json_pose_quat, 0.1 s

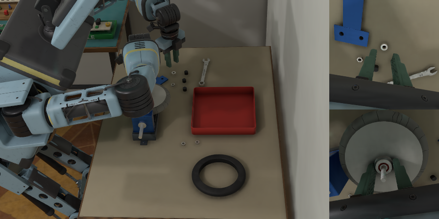R 377 79 96, -1 0 -100, 1 100 0, 33. L 448 308 62, 0 0 -100, 65 76 0, 28. Base. Camera 679 -1379 1322, -12 74 -66, 99 9 -9
{"right": {"position": [0.377, 0.079, 0.096], "rotation": [0.005, -0.005, -1.000, 0.000], "gripper": 0.033}, "left": {"position": [0.448, 0.308, 0.062], "rotation": [0.001, 0.348, 0.937, -0.001], "gripper": 0.028}, "base": [0.000, 0.000, 0.000]}

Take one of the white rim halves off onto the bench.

{"right": {"position": [0.377, 0.079, 0.105], "gripper": 0.000}, "left": {"rotation": [0.000, 0.348, 0.937, -0.001]}}
